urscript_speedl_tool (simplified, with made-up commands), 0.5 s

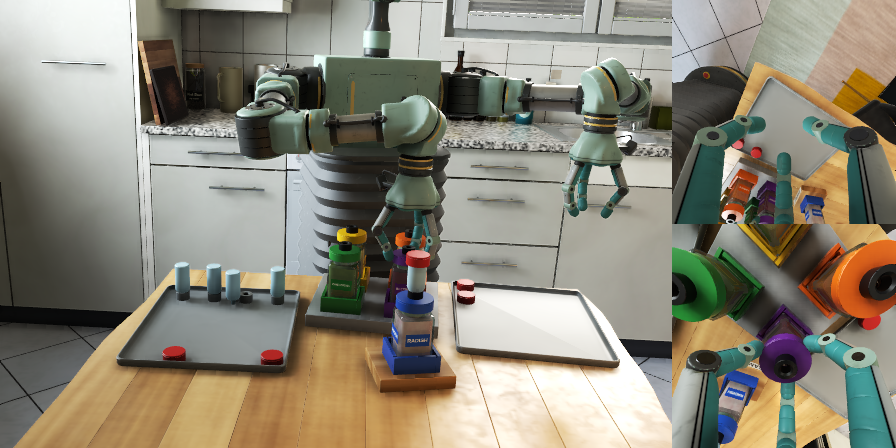R 146 387 1141, -1 100 -1, 100 1 7, 51, tips 0 -34 146, 34 13 146, -24 20 145. L 502 316 1253, 0 100 0, 82 0 -57, 49, tips 0 33 147, 28 -16 147, -28 -16 146. Base. Camera 525, 1 28 96, 100 -4 0

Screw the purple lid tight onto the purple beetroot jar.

right: speedl(in_tool([0.001, 0.000, 0.000, 0.00, 0.00, 0.00]), a=5)
right: rq_move(147)
right: set_thumb([0.000, -0.040, 0.011])
right: set_index([0.059, 0.020, 0.018])
right: set_middle([-0.034, 0.034, 0.013])
left: speedl(in_tool([0.000, -0.001, 0.000, 0.00, 0.00, 0.00]), a=5)
left: rq_move(170)
left: set_thumb([0.000, -0.002, 0.000])
left: set_index([-0.002, 0.000, 0.000])
left: set_middle([0.003, 0.001, 0.002])
set_base([0.000, 0.000, 0.000])
